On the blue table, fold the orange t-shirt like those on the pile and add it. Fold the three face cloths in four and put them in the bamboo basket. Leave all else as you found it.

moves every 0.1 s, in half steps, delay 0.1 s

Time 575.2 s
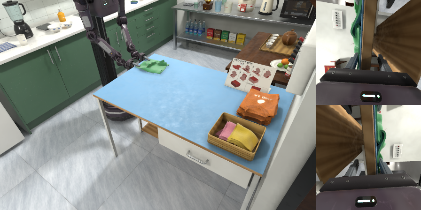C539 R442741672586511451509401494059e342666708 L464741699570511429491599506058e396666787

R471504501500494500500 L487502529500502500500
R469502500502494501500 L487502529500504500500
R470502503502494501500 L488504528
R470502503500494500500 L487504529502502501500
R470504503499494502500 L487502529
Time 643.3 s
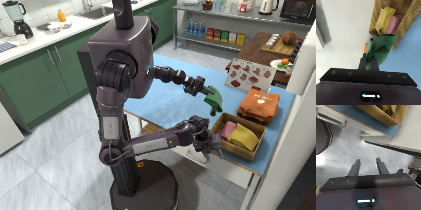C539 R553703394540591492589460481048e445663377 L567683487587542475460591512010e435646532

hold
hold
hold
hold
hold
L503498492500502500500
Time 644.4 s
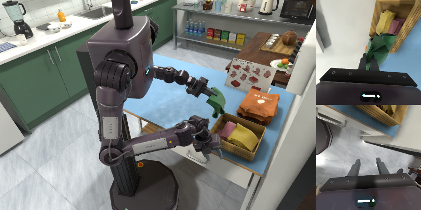C539 R553703394540591492589460481048e446663377 L572683481585543469460590515010e443652532

L527496460501512503500
L527498460501512503500
L529498461502512504500
L529498461501512506500
L529500461501512503500
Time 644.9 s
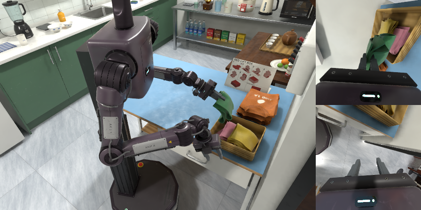C539 R553703394540591492589459481048e446663377 L581682470580545460460589521010e457659531

L529500461501510503500
L530502460501510503500
L530506460501510503500e550518477
L530508462501510503500
L530508462502508501500
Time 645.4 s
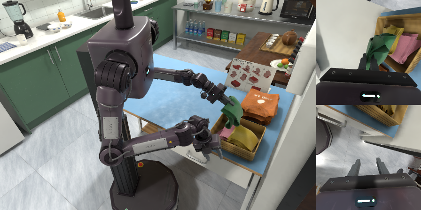C539 R553703394540591492589459481048e445663377 L589684459575547453460588525010e470663526

L528510466502508501500
L529514468501508503500
L530520471502506504500
L530526474506504506500
L522534483506500509500
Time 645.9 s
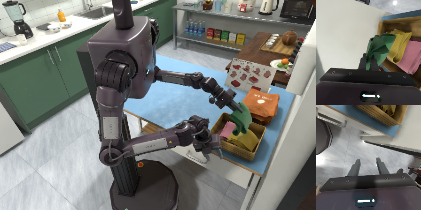C539 R553703394540591492589459481048e445663377 L598689450570550449460587529010e482665521

L514540490506500509500
L504544498506500509500e517500484
L495542504508500510500e509500489
L483536513508500510500
L470530522510500511500
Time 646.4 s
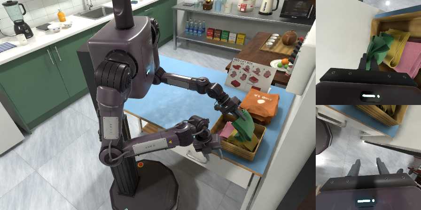C539 R553703394540591492589459481048e445663377 L601700448566558452453581534010e486665519

L462526528509500512500
L459526529509500512500
L460528527507500511500
L464528525507500511500
L470524522508500510500
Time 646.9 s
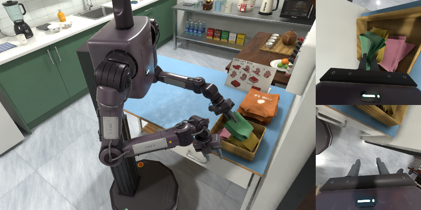C539 R553703394540591492589459481048e445663377 L592707455560567456445574539010e481665523

L476520516506500509500
L482516510505500508500
L488510509e495502497
L492504505503500502500e496502495
hold
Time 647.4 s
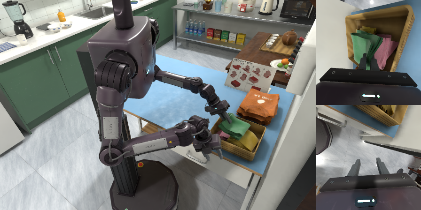C539 R553703394540591492589460481048e445663377 L586713459555573460441568543010e478664524

hold
hold
hold
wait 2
L497502501500500500526
L496504502
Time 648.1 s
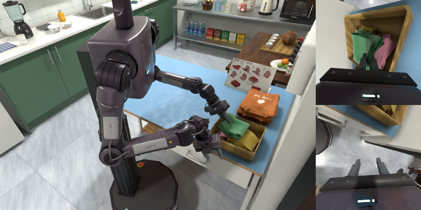C539 R553703394540591492589459481048e445663377 L586713459555573460441568543010e478664524

L492500505
L491496506
L488490509
L484486511
L480480513
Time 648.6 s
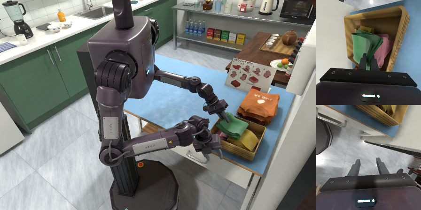C539 R553703394540591492589460481048e445663377 L584711461555573460441568543010e475664526

L477476514
L473472516
L471470520
L470468522
L470468522
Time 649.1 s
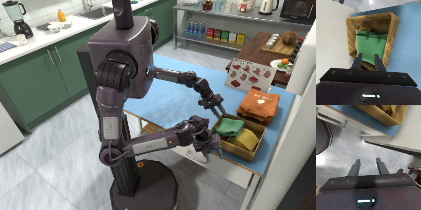C539 R553703394540591492589460481048e445663377 L578705465555573460441568543036e470662530

L471468520
L475470518e476494504
L481476512
L487484506
L493492503
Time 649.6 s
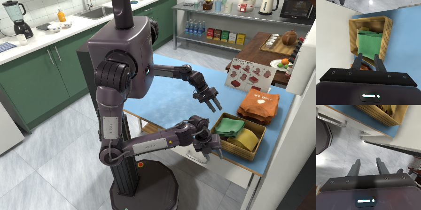C539 R553703394540591492589459481048e445663377 L571697470555573460441568543036e463660533

hold
hold
L488496504498498499504
L478490510498496499512
L468486513499494497500
L462484516499492497521
